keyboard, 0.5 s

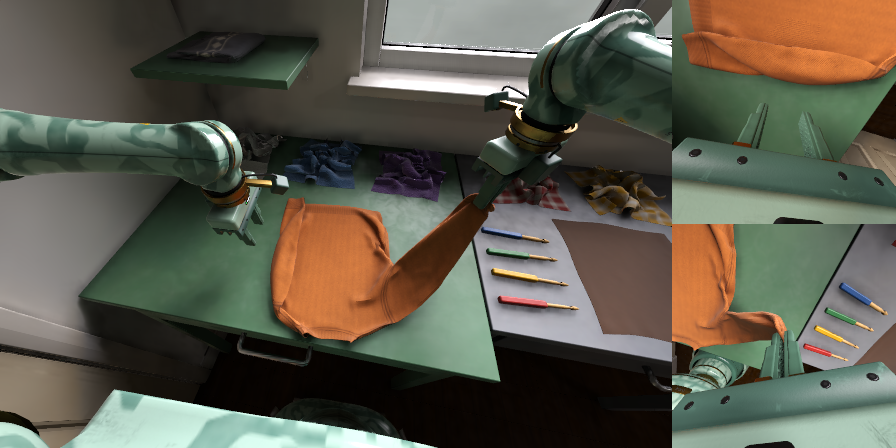R 263 303 290, -1 100 2, 89 0 45, 3. L -174 401 296, 2 99 10, -14 10 -99, 41. Base. Head 8 52. Camera 1267, 0 79 61, 100 0 0

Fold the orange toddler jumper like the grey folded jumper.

R> a51 r35 w7 e5 z3
